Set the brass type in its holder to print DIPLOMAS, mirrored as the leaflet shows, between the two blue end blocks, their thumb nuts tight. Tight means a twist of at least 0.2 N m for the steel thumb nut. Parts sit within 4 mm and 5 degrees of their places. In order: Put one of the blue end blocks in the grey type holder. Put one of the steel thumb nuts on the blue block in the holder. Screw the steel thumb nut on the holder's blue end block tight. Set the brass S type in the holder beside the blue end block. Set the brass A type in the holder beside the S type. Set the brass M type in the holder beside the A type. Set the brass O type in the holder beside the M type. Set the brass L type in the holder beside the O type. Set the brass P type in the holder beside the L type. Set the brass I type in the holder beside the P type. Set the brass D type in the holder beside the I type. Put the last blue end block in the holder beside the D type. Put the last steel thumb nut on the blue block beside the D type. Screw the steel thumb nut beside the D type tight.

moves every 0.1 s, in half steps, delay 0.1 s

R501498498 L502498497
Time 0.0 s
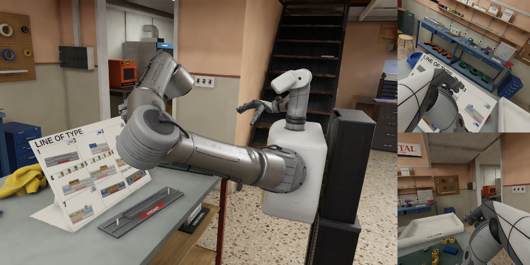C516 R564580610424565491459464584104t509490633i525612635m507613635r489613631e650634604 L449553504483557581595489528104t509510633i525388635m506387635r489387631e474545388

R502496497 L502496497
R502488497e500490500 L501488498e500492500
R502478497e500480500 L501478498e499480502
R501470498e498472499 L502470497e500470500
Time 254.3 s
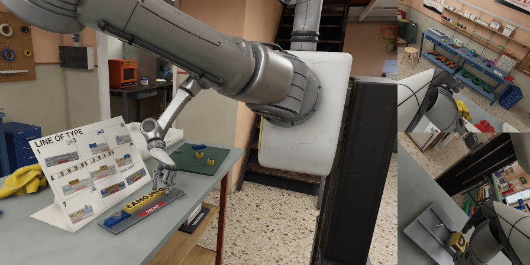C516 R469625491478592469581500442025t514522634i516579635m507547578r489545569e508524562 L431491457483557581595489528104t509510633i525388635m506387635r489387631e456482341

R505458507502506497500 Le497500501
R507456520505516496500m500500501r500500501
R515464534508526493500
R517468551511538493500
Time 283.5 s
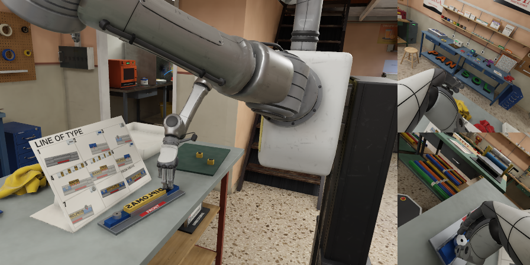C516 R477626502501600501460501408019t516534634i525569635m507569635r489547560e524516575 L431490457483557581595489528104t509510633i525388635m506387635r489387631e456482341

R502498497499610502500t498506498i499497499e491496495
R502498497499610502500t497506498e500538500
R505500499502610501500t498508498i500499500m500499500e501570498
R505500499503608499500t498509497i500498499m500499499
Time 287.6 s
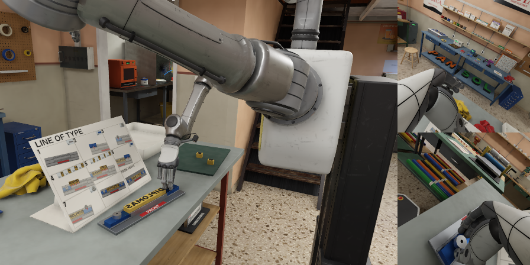C516 R477626502499600500498500400029t515528634i526574636m507573635r489544572e518517571 L431490457483557581595489528104t509510633i525388635m506387635r489387631e456481341

R499498497499392497500
R499498497501392498500
R499496497503392499500
R499496497503392499500
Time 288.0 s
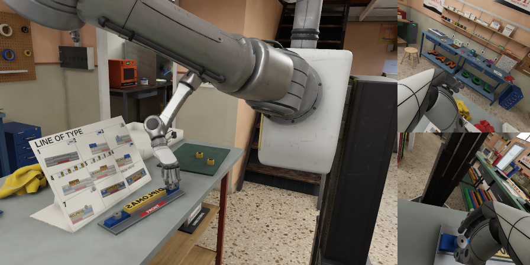C516 R477626502499600499569500428029t515528634i526574636m507573635r489544572e504518558 L431491457483557581595489528104t509510633i525388635m506387635r489387631e456481341

R499498497502406497500
R501498498502428497500
R503498499503458499500
R503498499503482499500
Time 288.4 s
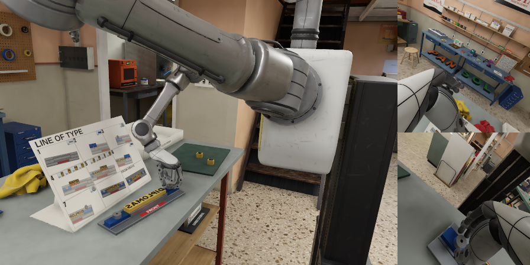C516 R476626501500600499596500473029t515528634i526574636m507573635r489544572e495517547 L431491456483557581595489528104t509510633i525388635m506387635r489387631e456481341

hold
hold
Ri500499500
Rt500503501i500495500m500497501
Ri500495500m500496501
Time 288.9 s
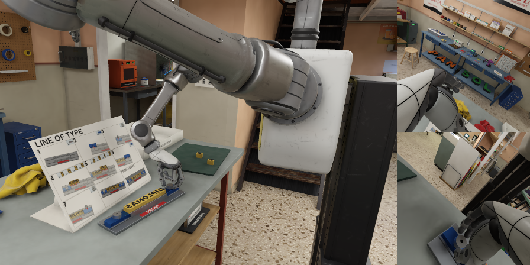C516 R476626501501600500597499475029t515528634i526573636m507573635r489544572e494517546 L431491457483557581595489528104t509510633i525388635m506387635r489387631e456481341

Rt501504500i500496500m500495500
Rt501506499i499497500m500497499r500500499
R502500501499516502500t501510497i499494498m500495498r500500497e505500507
R502500501499538502500t501510497
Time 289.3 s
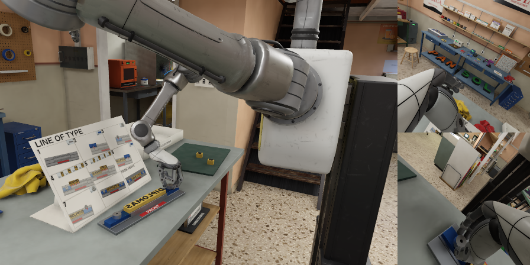C516 R476626501501600500597499474021t515532634i526569636m507569635r489544571e495517546 L431491457483557581595489528104t509510633i525388635m506387635r489387631e456482341

R502498501500566500500t500507498i499495499r500500497
R503498502500592500500t500508499r500500497
R503498502499606502500t500510498i499494499m499496499r500500497
R503498502499608502500t500508498r500500497
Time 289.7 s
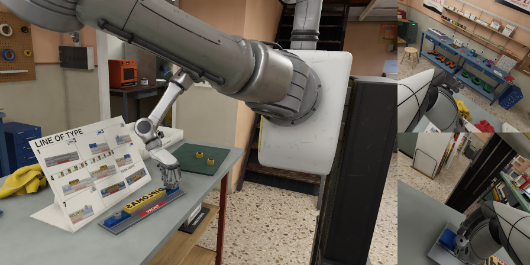C516 R476626501501600501570500428019t516533634i526568636m507568635r489544567e505518559 L431491457483557581595489528104t509510633i525388635m506387635r489387631e456482341

R504498500499608502500t500506498i499496499m500498499r500501497
R504500500499610502500t500504499i499497499r500501497
R504500500498610503500t500503499m501500500r500501499
R504498500498610503500t500503499i500498499r500500501
